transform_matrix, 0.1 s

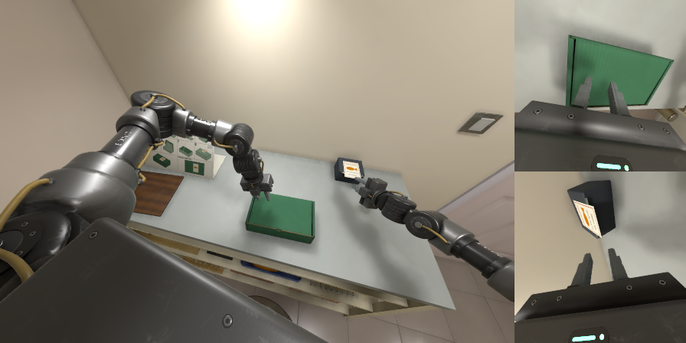R 727 -169 986, 76 45 -47, -49 -7 -87, 30. L 488 172 990, 10 -26 -96, 18 -94 27, 30. Base. Camera 122 33 1573, 61 28 -74, 42 -91 0
right matrix: 0.426 -0.493 0.758 0.727 -0.889 -0.074 0.451 -0.169 -0.166 -0.867 -0.471 0.986; gripper: 0.030
left matrix: 0.977 0.185 0.104 0.488 0.206 -0.944 -0.258 0.172 0.050 0.274 -0.961 0.990; gripper: 0.030
base: 0.000 0.000 0.000

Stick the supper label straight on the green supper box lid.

right matrix: 0.416 -0.387 0.823 0.765 -0.903 -0.063 0.426 -0.192 -0.113 -0.920 -0.376 0.968
left matrix: 0.977 0.187 0.103 0.488 0.208 -0.943 -0.259 0.172 0.049 0.274 -0.960 0.989
